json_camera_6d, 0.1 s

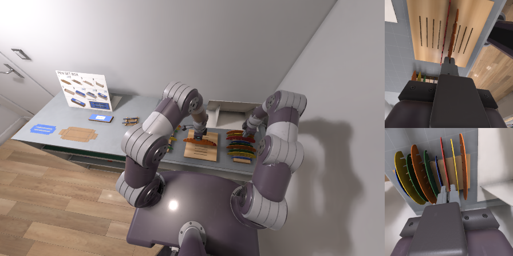R 360 45 876, 0 55 84, 15 -83 54, 10. L 36 69 830, -2 54 84, -15 83 -54, 1. Base. Camera 873, 0 -55 -84
{"right": {"position": [0.360, 0.045, 0.876], "rotation": [-0.989, -0.124, 0.077, 0.146, -0.828, 0.541], "gripper": 0.010}, "left": {"position": [0.036, 0.069, 0.830], "rotation": [0.988, 0.140, -0.066, -0.153, 0.829, -0.538], "gripper": 0.001}, "base": [0.000, 0.000, 0.000]}

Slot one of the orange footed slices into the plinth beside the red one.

{"right": {"position": [0.360, 0.045, 0.876], "rotation": [-0.989, -0.123, 0.078, 0.146, -0.827, 0.542], "gripper": 0.010}, "left": {"position": [0.064, 0.080, 0.839], "rotation": [0.988, 0.134, -0.075, -0.153, 0.830, -0.536], "gripper": 0.000}, "base": [0.000, 0.000, 0.000]}
